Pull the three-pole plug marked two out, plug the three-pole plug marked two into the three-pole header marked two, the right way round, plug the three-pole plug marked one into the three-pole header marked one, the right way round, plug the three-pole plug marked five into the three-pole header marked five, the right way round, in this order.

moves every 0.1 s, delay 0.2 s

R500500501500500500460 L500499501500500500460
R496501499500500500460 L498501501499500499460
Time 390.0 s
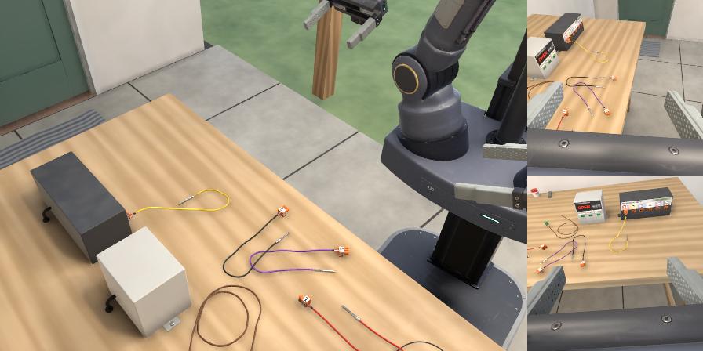C544 R531626488433538436432503573110e596567463 L572621381423537552559511580110e672567396

R490503497501500499460 L495505501498500498460
R479507491502499497460 L488510501497500495500
R467512485502498496460 L481516500496499492460
R459516480503498496460e492495514 L476520499494499491460
R456517478503499496460e489494517 L474522498493500490460
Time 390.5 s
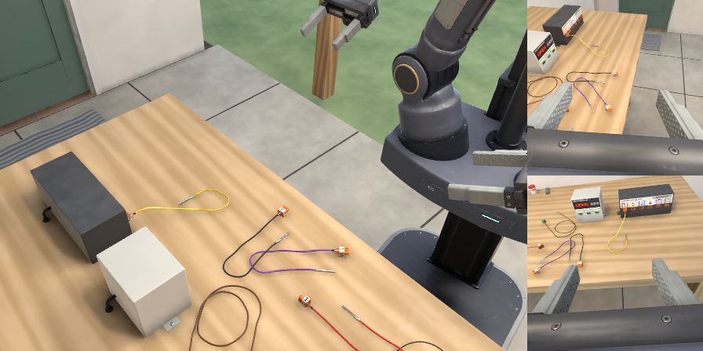C544 R524628485435541436431503572072e597567464 L568624381425543551560510579084e670568396

R455518475503499497469e486494521 L473523497493500489461
R456519473502499497500e483494526 L473523497494500489500
R458520472502500497500e479494529 L474522497494500489500
R459520471502500498500e474495533 L474522496493501489500
R460521470502500498500 L475522496493501489500
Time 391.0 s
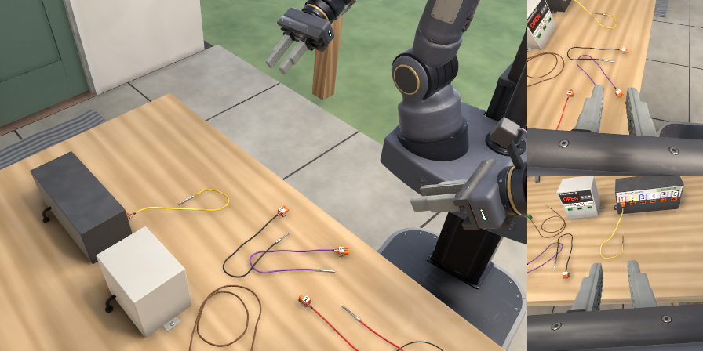C544 R501638473440548436429505570026e590564474 L555636379435561545562508578023e656569392

R462521471502500498500 L475523496493501490500
R462521469502500498500 L475523495493501490500
R463520468502501499500 L475522495493501489500
R464520467502501499500 L476522495493501489500
R464520467 L475523495493501490500
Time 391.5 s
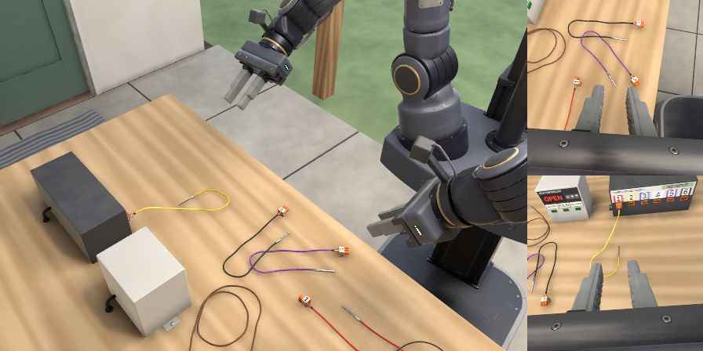C544 R482648459443552437429505570026e573564497 L542647377448576539565505576023e636574391

R467519470502501500500e439545547 L478521494494501491500
R472519472502500499500e442551538 L481519495495501492500
R475516474e446555530 L483518495495501492500
R473516473501501500500e450551513 L482519495494502492500
R468518469501502501500e452547494 L479522494493502491500
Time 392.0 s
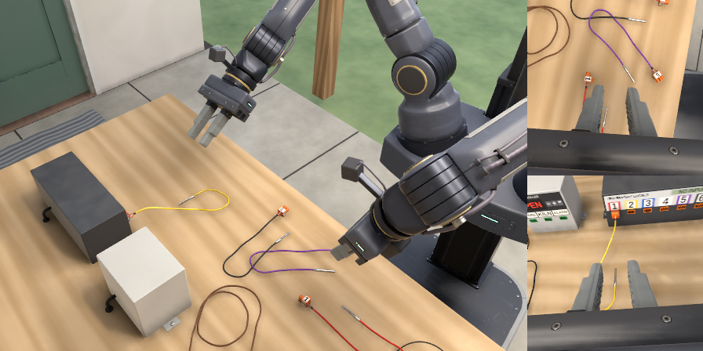C544 R463660441443556439429505570026e543583525 L529659374465589530567501574023e617584393

R467522464502503501500e454543480 L478525493493503491500
R467523464e459540473 L479526494493503491500
R467523463502503501500e463539468 L482530496493502493500
R468524466503503501500e468537466 L486535499494502495500
R478518475 L492528501496501497500
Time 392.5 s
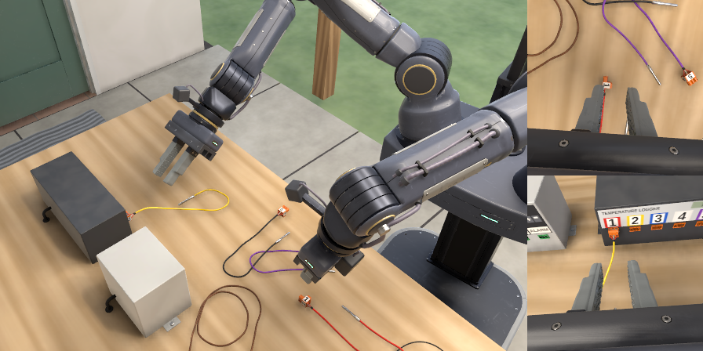C544 R446671424441557442431503573026e520606522 L517672371482596519570499571023e599602394

R487511486501501501500 L497518501498501499500
R495504496 L500507501
R500500499
hold
hold
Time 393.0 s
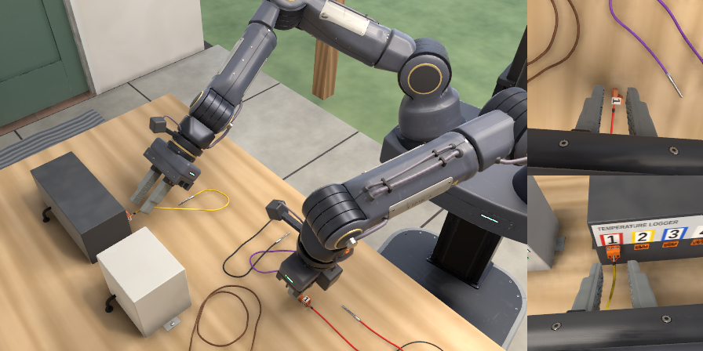C544 R437678415439558445433500574026e510618511 L514682371486598515572500570023e592612395

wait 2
L503499501
R502497501 L503498501
hold
L502498500
hold
R502499500
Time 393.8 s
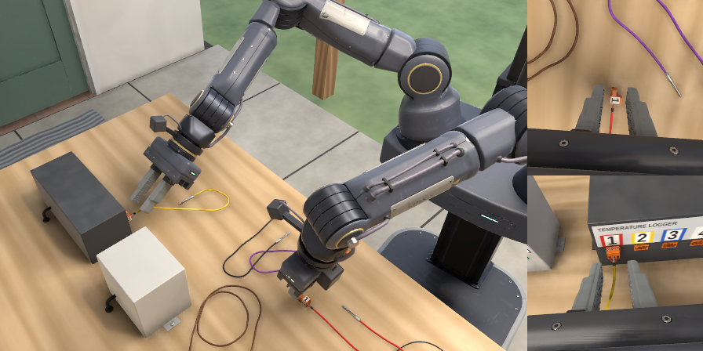C544 R437678415439558445433500575026e510618511 L514682371486598515572500570023e593612396

R501500499
R499502497
R496505495
R493507492
R492509491
R494506493
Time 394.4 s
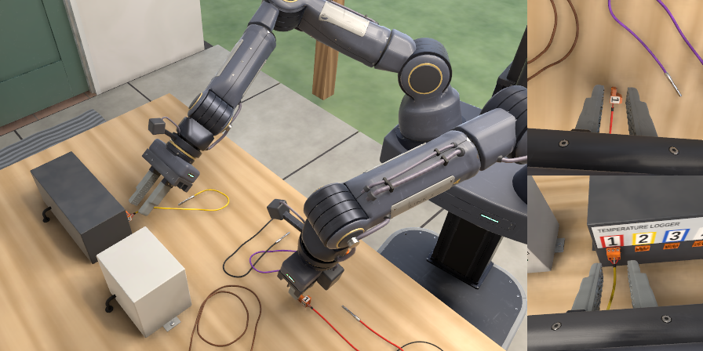C544 R436679414439558445433500574026e509619510 L514682371486598515572500570023e593612396

R496504496
R499500498
hold
hold
R502499500500500500474
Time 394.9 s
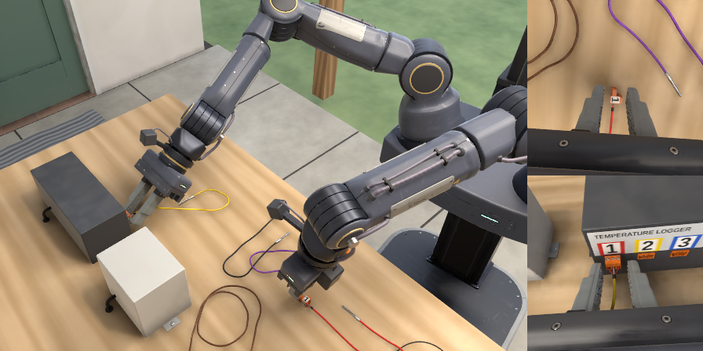C544 R432682410439558445433500574026e507622506 L514682371486598515572500570023e593612396

hold
hold
hold
hold
hold
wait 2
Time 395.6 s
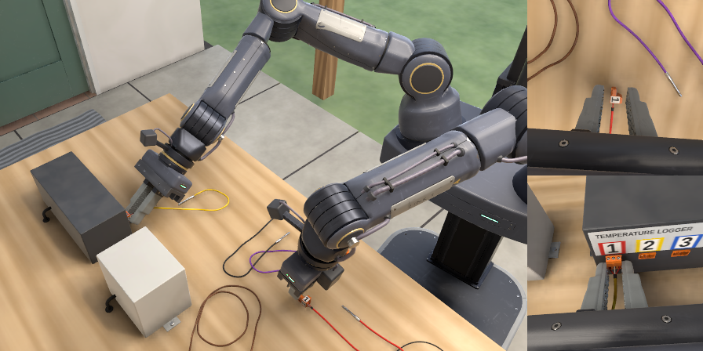C544 R433683410439558445433500574014e507622506 L514682371486598515572500570023e593612396

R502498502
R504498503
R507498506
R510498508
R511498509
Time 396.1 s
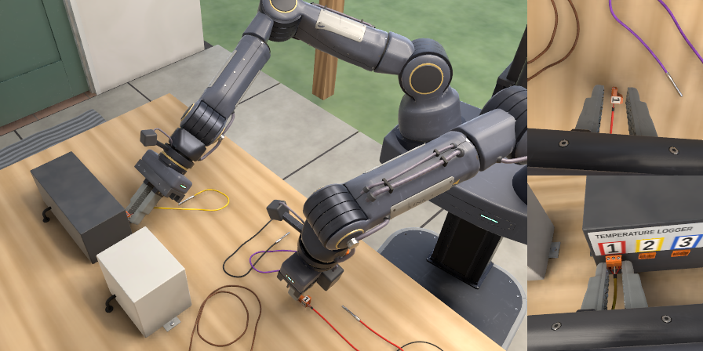C544 R433683410439557445433500574014e507622506 L514682371486598515572499570023e593612396

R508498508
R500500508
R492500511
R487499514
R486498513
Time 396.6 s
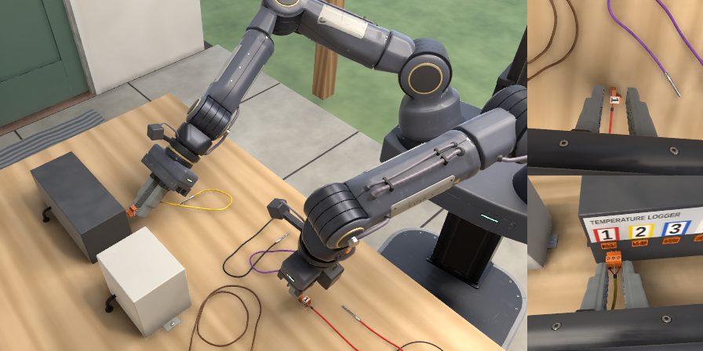C544 R435682415439558445433500574015e508621510 L514682371486598515572500570023e593612396

R490498508
R495499503
hold
hold
hold
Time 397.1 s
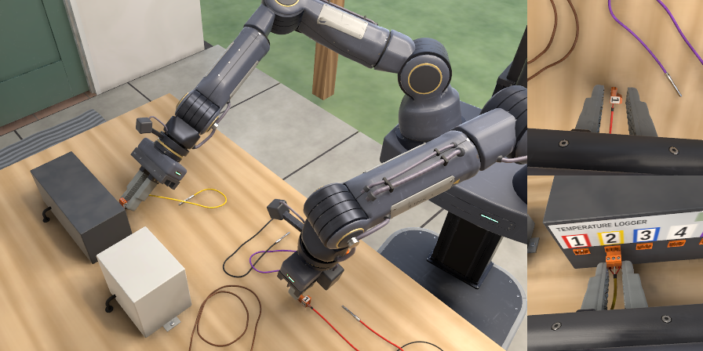C544 R429682419439558445433500574014e509620510 L514682371486598515572500570023e593612396

R502499499
R501499498499500500500
R499499497
R498499496
hold
hold
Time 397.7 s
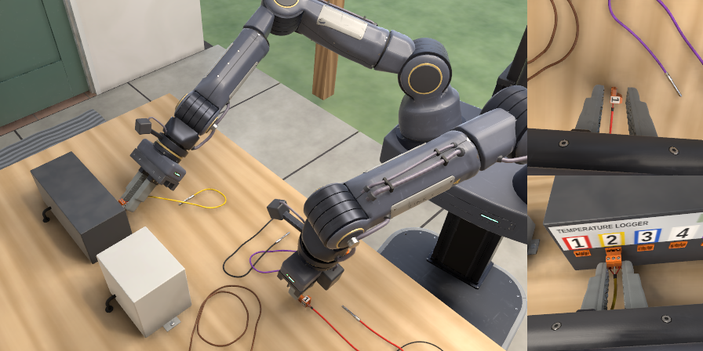C544 R429683418439557445433501574014e508621510 L514682371486598515572500570023e593612396

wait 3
R502499499
hold
hold
R500499497
R497499495
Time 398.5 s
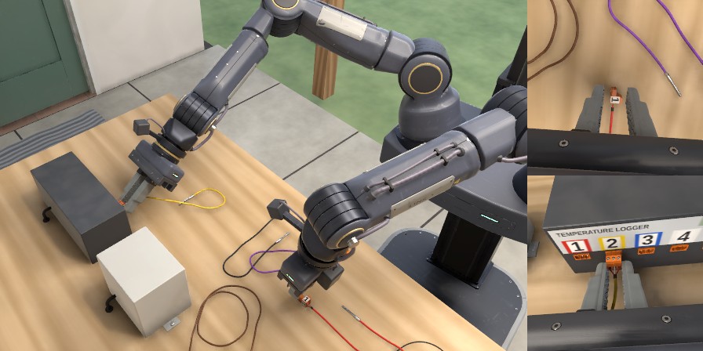C544 R428683418439557445433501575014e508621509 L514682371486598515572500570023e593612396

R496499494
R495499493
R494499493
R494499493
hold
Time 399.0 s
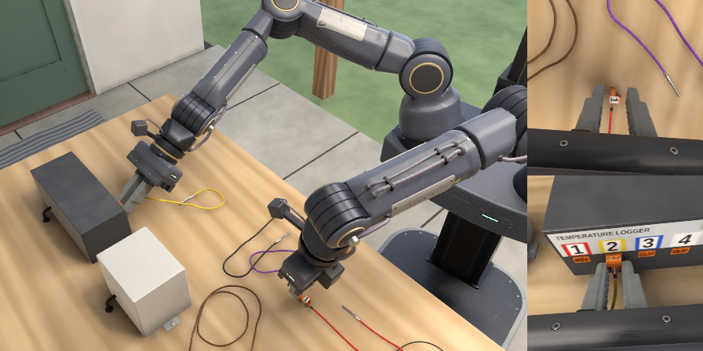C544 R427683417439558445433501575014e508622508 L514682371486598515572500570023e593612396

hold
R498499496
R500499498
R502499500
R504499501
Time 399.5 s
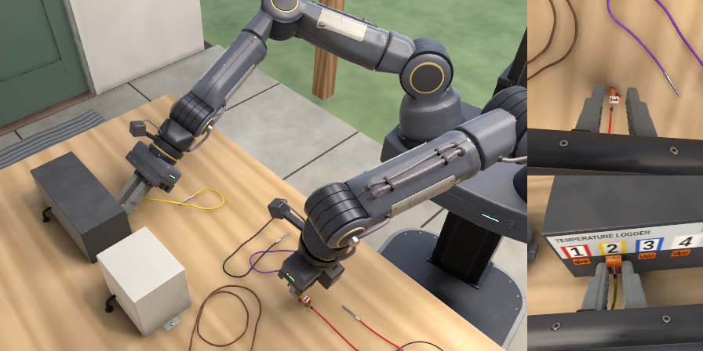C544 R427683417440558445433501575014e507623508 L514682371486598515572500570023e593612395

hold
hold
R502498500500500500500
hold
R502498501
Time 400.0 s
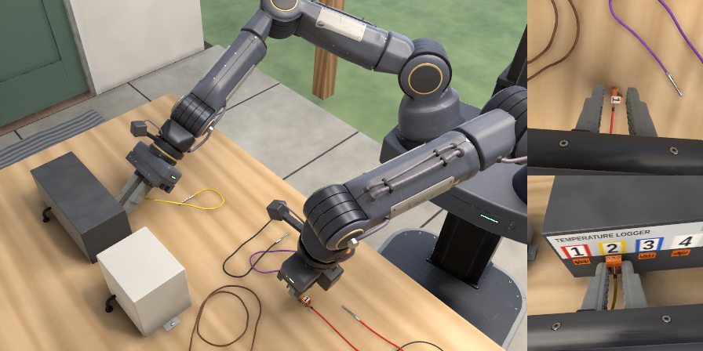C544 R427683417439557445433501575014e508622508 L514682371486598515572499570023e593612395

hold
R502499500
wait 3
R502499501500500500511 L502500500
L501503501
L501507502
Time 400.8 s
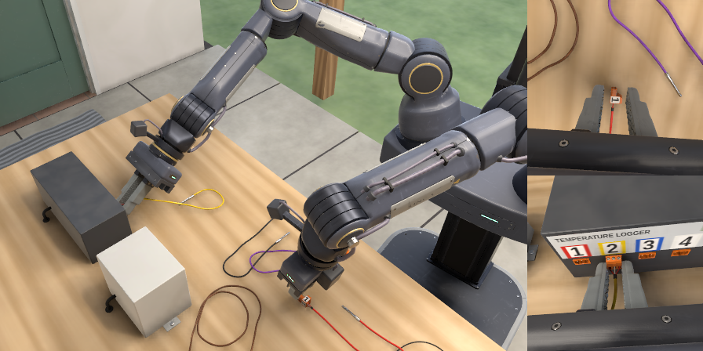C544 R427683417439557445433501575014e508622508 L514682371486598515572500570023e593612396

L500512503
L499514503
R501498500 L499514502
L500510501
L501504501
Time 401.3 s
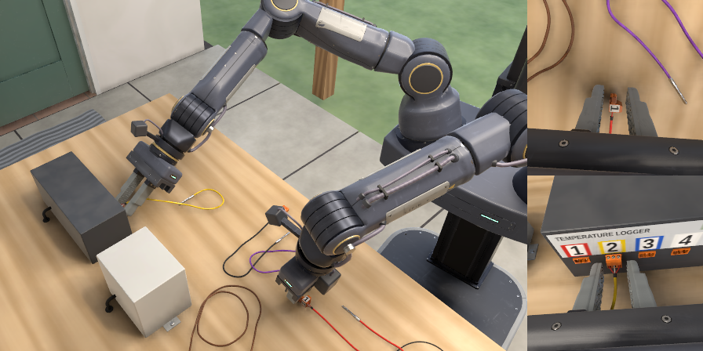C544 R427683417439557445433501575025e508622508 L513687372486598515572499570023e592613396

hold
hold
L501499500499500500476
hold
hold
hold
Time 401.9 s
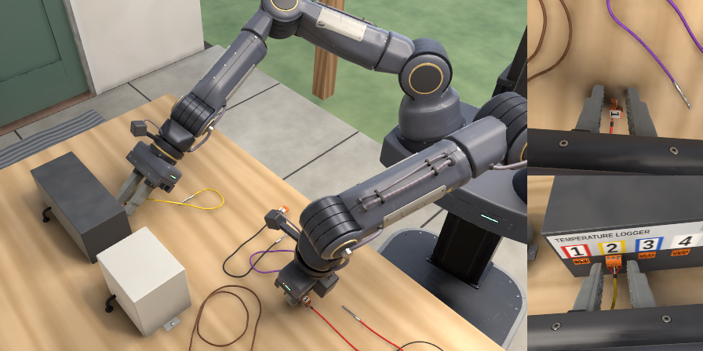C544 R427683417439557445433501575025e508622508 L513689372486598515572500570023e591615396

hold
hold
hold
hold
hold
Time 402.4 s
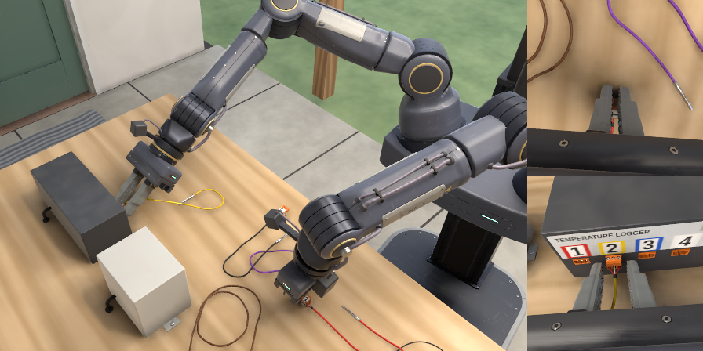C544 R427683417439557445433501575025e508622508 L513689372486598514572500570006e591615396

hold
R507495505 L502492501
R514490509500499500500 L503485500501500500500
R519483511 L506477495502499501500
R521480508 L511474489504497502500
R523476501 L520473479507494503500
R524474493 L527474471511492504500
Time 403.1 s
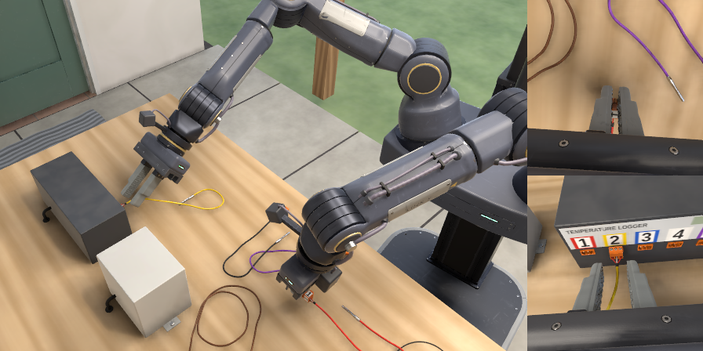C544 R432678420440557445433501574025e510617512 L514683371485598516571499570006e592613395

R526470487501500499500 L531473466513490505500
R528469485 L532471465514489505500
R529468485e511480497 L531469468514488506500
R529469485500499500500 L529468469515488506500
R529468485 L527468472515488506500
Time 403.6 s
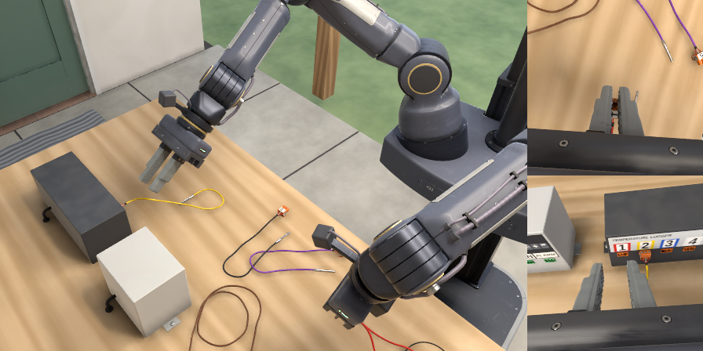C544 R444664416440558445433501574025e517605512 L527669355474591532559489580006e605603383

R529468485500498499500 L525469475515488505500
R528468486 L522468478515488505500
R528469486500498500500 L519468481515488505500
R529469485 L517468484515488506500
R529470486499498500500 L515469487514488506500
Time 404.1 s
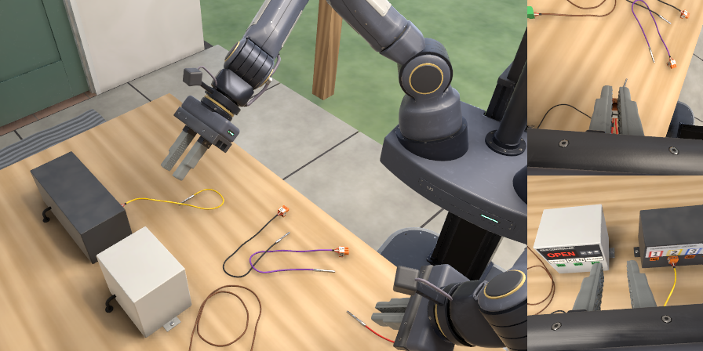C544 R459648408442559444431502573025e523594511 L540653342457577547542471586006e619600371

R530469486499497500500 L513468489515487505500
R529469486 L511467492515487505500
R529469485500498500500e507492495 L509468495515488505500
R529469485500497500500 L507467496515487506500
R528470486499496500500 L504468499514487506500
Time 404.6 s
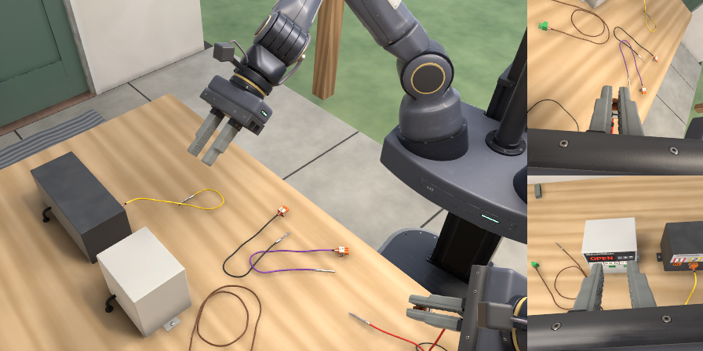C544 R473633400443558441429502570025e531586508 L546636335439558553526452583006e629597366

R529470486499496501500 L502468502514488505500
R529470486499496501500 L500468505514488505500
R530469486499496501500 L498468506515487505500
R529471487499496501500 L496469508514487506500
R530470486499495501500 L493468511514488506500
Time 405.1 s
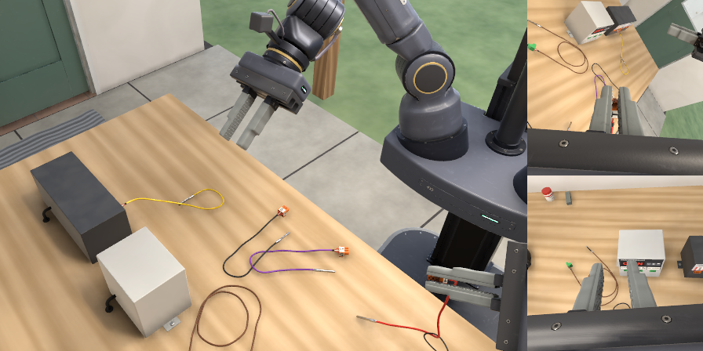C544 R488617392447557437424502565025e535581506 L547620336422538550514433573006e639590368

R530471486499494501500 L491469513514488505500
R531471486498494501500 L488469515515488505500
R530472486498494501500 L486470517515488505500
R531472486498493502500 L484470519515488505500e507485519
R530472486498492502500 L481471521515488505500
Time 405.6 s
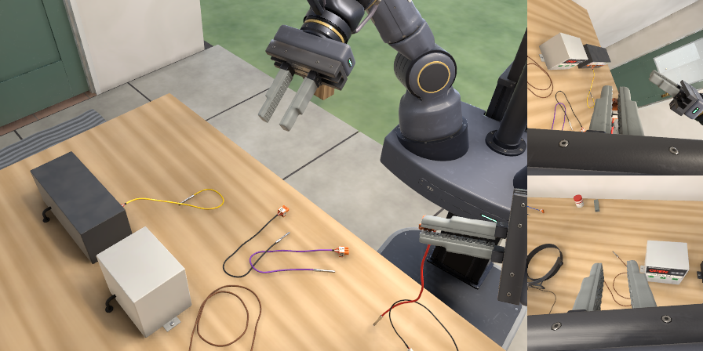C544 R503602384452554431418502558025e538579503 L542604342410518539506416555006e648581374

R532471486498491502500 L478472523516489505500
R532473486498491502500 L474474523516490505500
R530475484498490503500 L471477523517491504500
R522484481498491502500 L470483520517493502500
R514493478498493502500 L471489515515496501500
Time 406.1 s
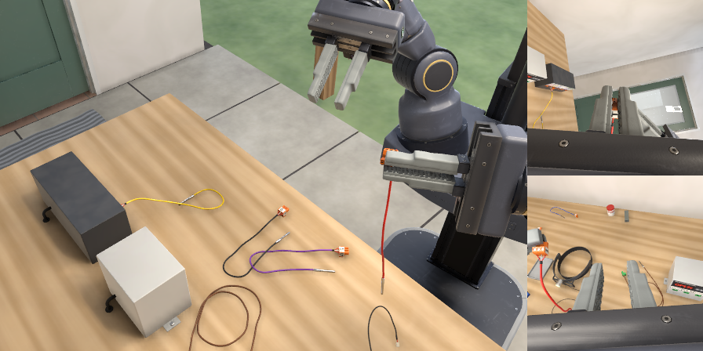C544 R519588377461551423411500545025e538578498 L530590353403502523505405530006e650574383

R506499483 L478495508511498500500
R502501491 L489498503506499500500
L497499502
hold
R501499501
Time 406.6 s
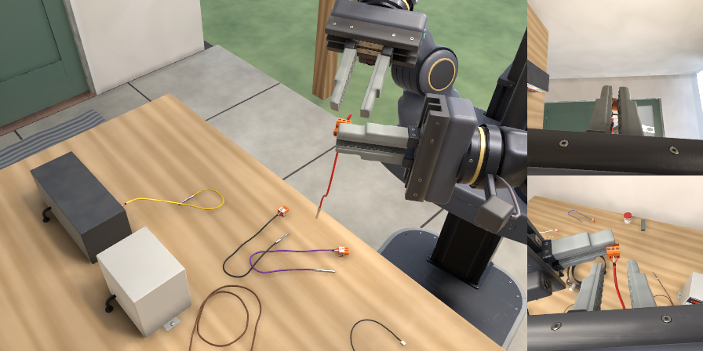C544 R523586368467548419407499538025e534580491 L519587358402497517505401510006e645575384

hold
hold
hold
hold
R501500502
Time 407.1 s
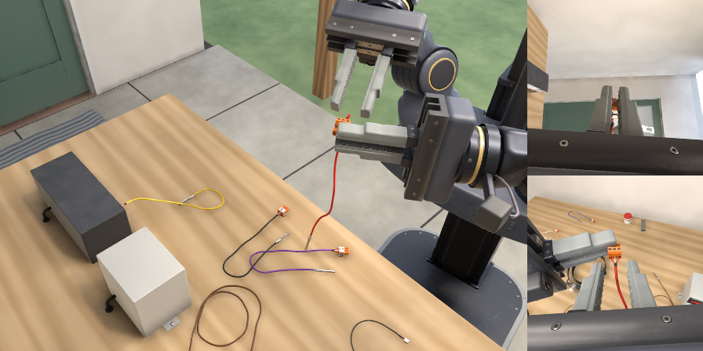C544 R523586368467548419407499538025e534580491 L519587358402497517505401510006e645575384

hold
hold
hold
hold
hold
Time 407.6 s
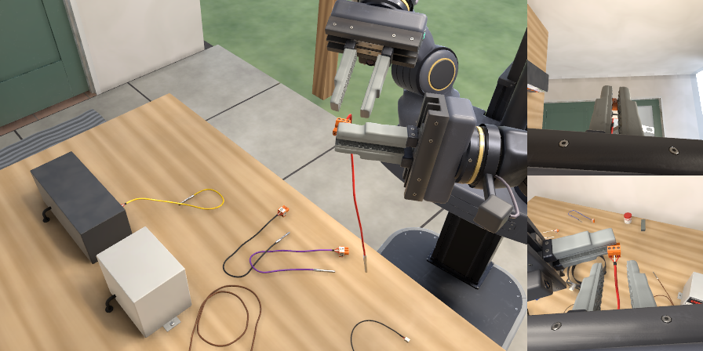C544 R523586369467548419407499538025e534580491 L519587358402497517505401511006e645575384

hold
hold
hold
hold
hold
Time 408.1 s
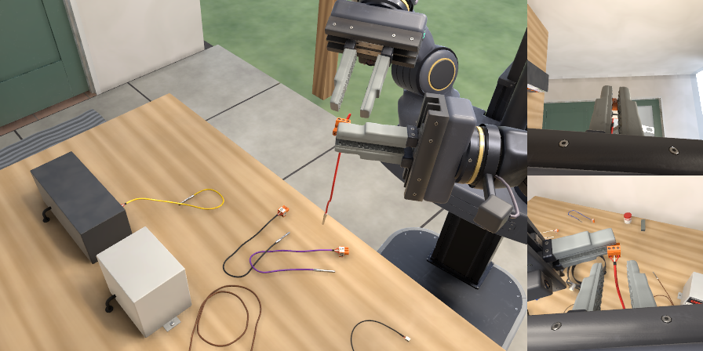C544 R523586369467548419407499538025e534580491 L519587358402497517505401511006e645575384

hold
hold
hold
hold
hold
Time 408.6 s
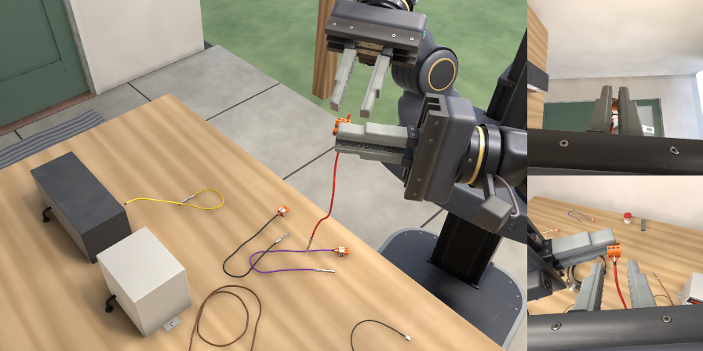C544 R523586369467548419407499538025e534580491 L519587358402497517505401511006e645575384

hold
hold
hold
hold
hold
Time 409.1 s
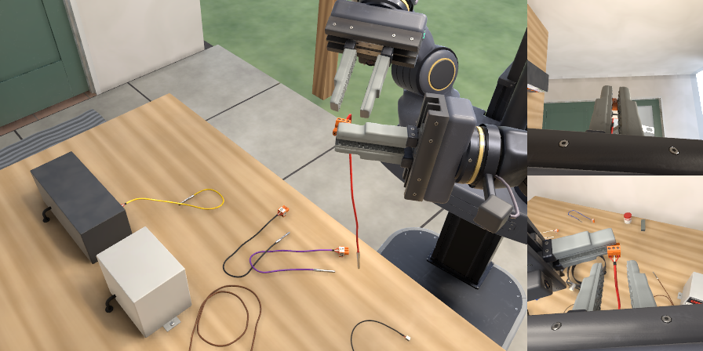C544 R523586369467548419407499538025e534580491 L519587358402497517505401511006e645575384

hold
hold
hold
hold
hold
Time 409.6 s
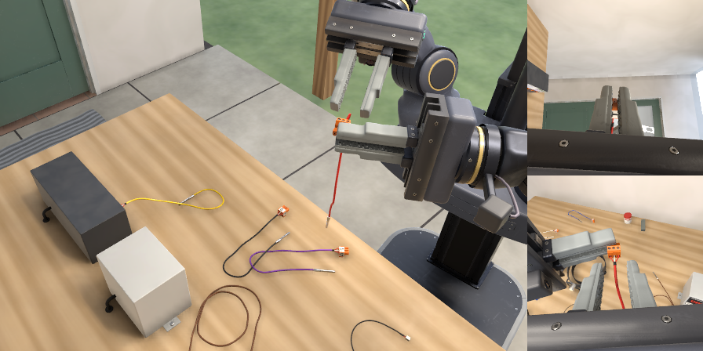C544 R523586369467548419407499538025e534580491 L519587358402497517505401511006e645575384

hold
hold
hold
hold
R500501498
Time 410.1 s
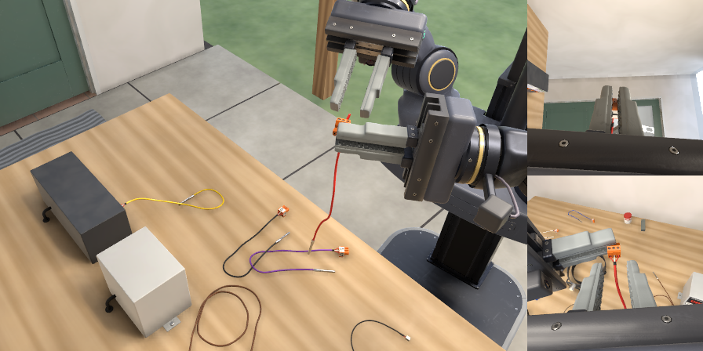C544 R523586369467548419407499538025e534580491 L519587358402497517505401511006e645575384

R498503494499499500500
R497505490499499499500
R496506488498500499500
R497506489e492507489
R498505492
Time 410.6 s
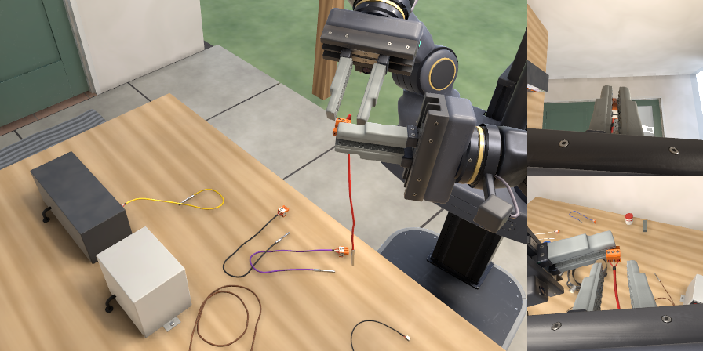C544 R522588366468548418407500537025e533581489 L519587358402497517505401511006e645575384

R500502496
hold
hold
R501499501500500499475
hold
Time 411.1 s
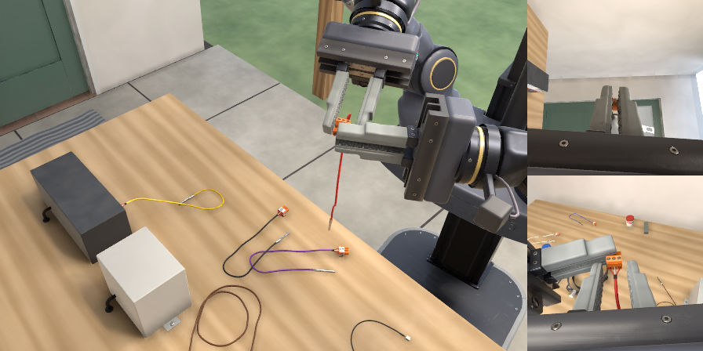C544 R521590362467547418407501537025e531583486 L519587358402497517505401510006e645575384

hold
hold
hold
hold
hold
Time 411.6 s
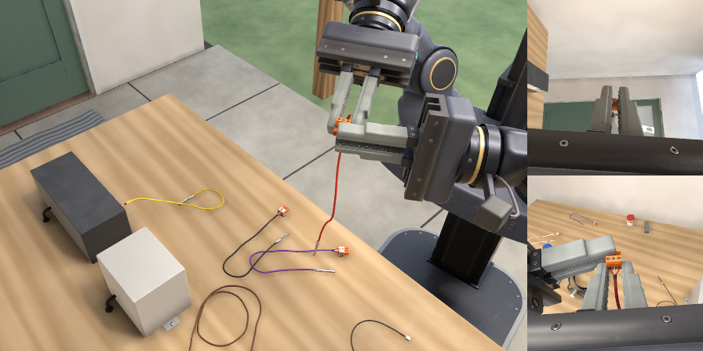C544 R521590362468547418407502537014e531583486 L519587358402497517505401511006e645575384

hold
hold
L501499501500500500518
hold
hold
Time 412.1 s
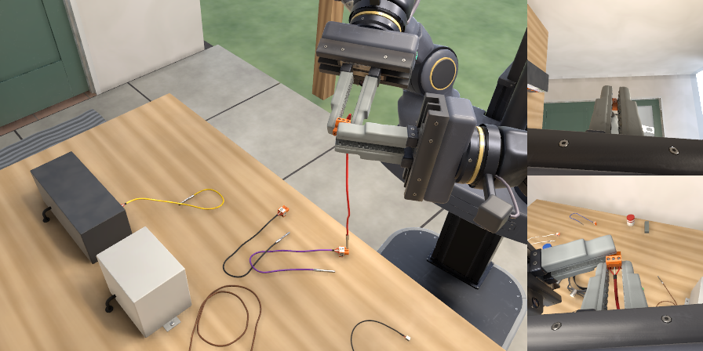C544 R521590362468547418407502537014e531583486 L519587358402497517505401511006e645575384

hold
hold
hold
L503499500
L509500499
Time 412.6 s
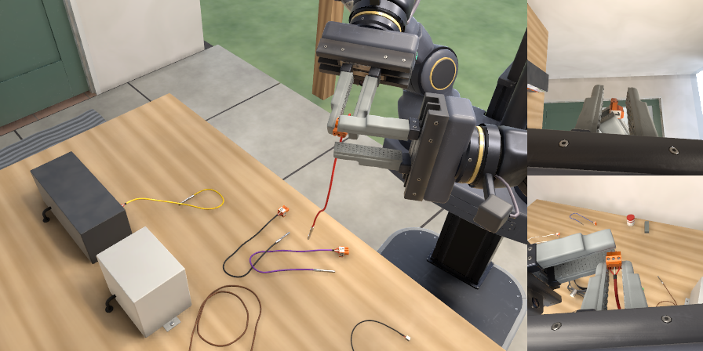C544 R521590362468547418407502537014e531583486 L519587358402497517505401510024e645575384

R500499503 L517500498500501500508
R497498508 L525501498499501499500
R493496516500501500500 L529504498498501498500
R486495529500502500500 L523510503495502497500
R480494540501502500500 L514516508491504495500
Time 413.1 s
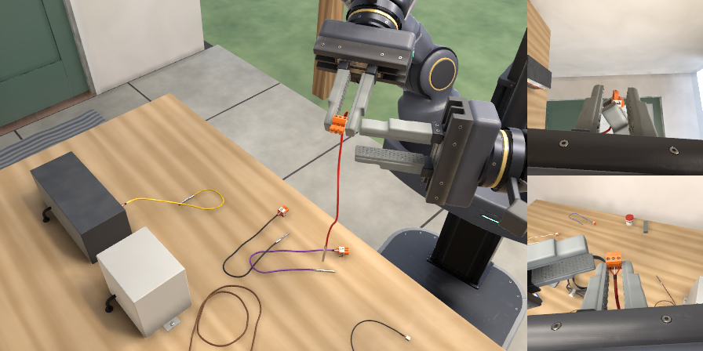C544 R520589364468547418407502537014e531583487 L524587357402498518504401511024e649574385

R474494546501503500500 L507520512489505493500
R473495548501503499500e507501540 L506522513488506493500
R472497547501503499500 L506524514488506493500
R471499547502503499500 L505525514488505493500
R470501548502503500500 L505525515488505493500
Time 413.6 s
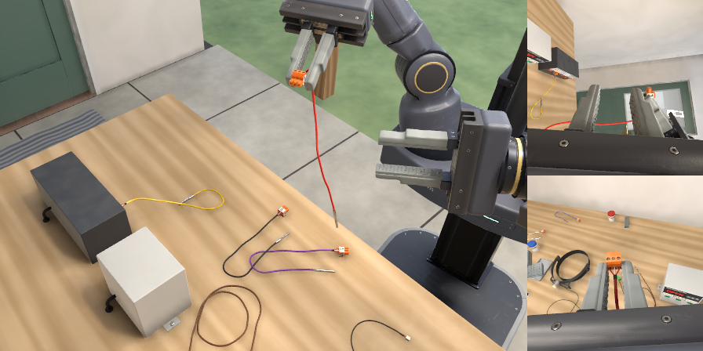C544 R508587386464548420409502542014e535581505 L532597361404511525496404528032e653572387

R470502547502503500500 L506526515487505493500
R469505545502504500500 L506525514487505493500
R468508544502504499500 L506526514488505493500
R467513544502504499500 L506527514488505493500
R467516541502504500500 L506528514487505493500
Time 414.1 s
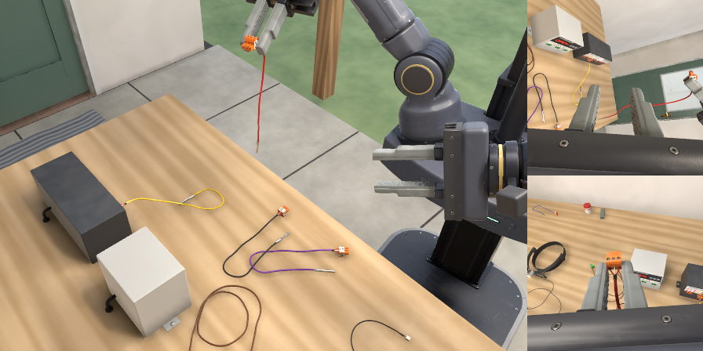C544 R492588409460551424412501547014e534589522 L534610368409529529488414549032e653571389

R467520537502505500500e499517520 L506528514487505494500
R467523534502505500500e500515517 L506527514488505494500
R467529530503505500500 L506528514488505493500
R467534527503505500500 L506528514487505493500
R468539521502505500500 L506529515487505493500
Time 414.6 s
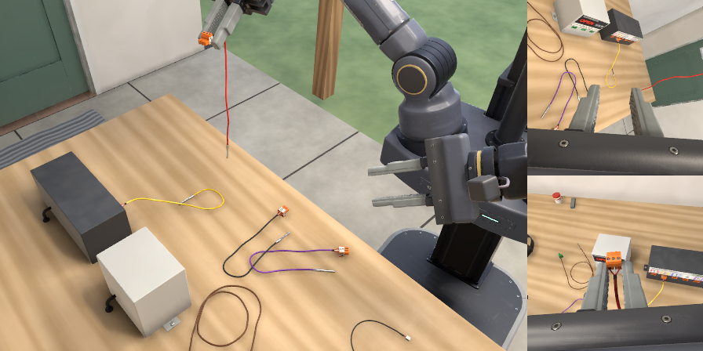C544 R474599429455554429416500554014e532599534 L537625375416545528485429568032e652570391

R470540516502505501500 L506529514487505494500
R472544510502505501500 L506530514487505494500
R475546504502505500500 L506530513488505493500
R477548500502505500500 L506530514488505493500
R479548496502505500500 L505529514488505493500
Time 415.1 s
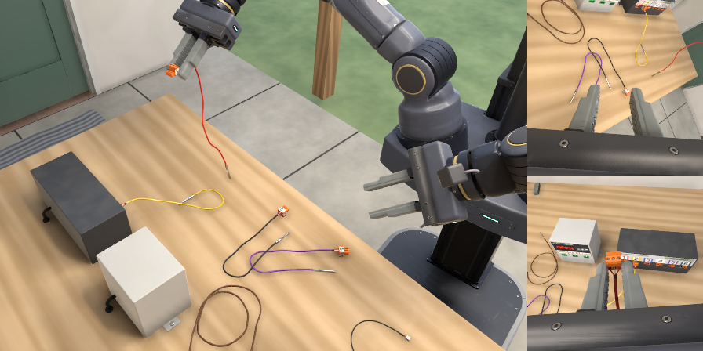C544 R458620438449556435421498561014e530608539 L539641383424561523484448584032e650569393

R481549492501505500500 L506530513487505493500
R483549489500505500500 L505529512487505493500
R485550485500504500500 L506529512487506493500
R487549483500504500500 L506529513488506493500
R488548480500504500500e480518480 L505528511489506494500
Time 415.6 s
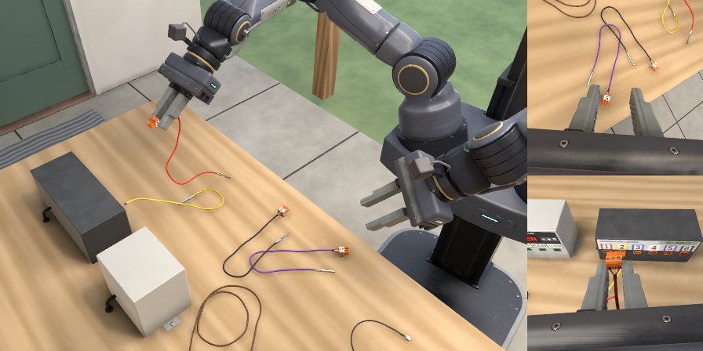C544 R447646434444558441426497567014e523614536 L541656389434574514488470595032e644569398

R490548478500505500500e478524478 L505529511489507493500
R491546476499504499500 L505527509489507493500
R492543475498504499500 L504526508489507493500
R491537474498504499500 L501527507491507494500
R489529474498503499500 L497528505493506496500
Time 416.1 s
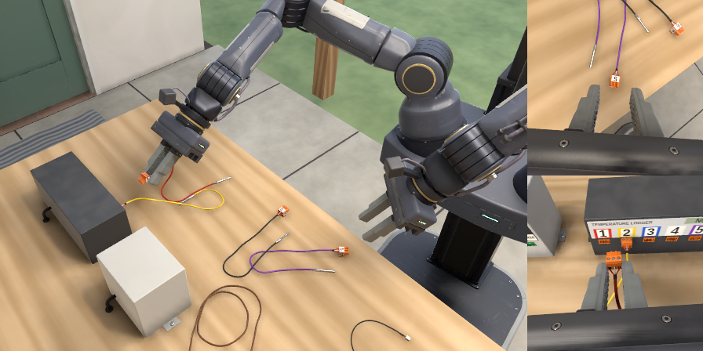C544 R441672423441558444430498572014e513624525 L543671395445583506497491600032e634570405

R489516480 L496522502496504498500
R491505488 L496514501
R496498495
L500501501500500500500
R502499500 L501499500
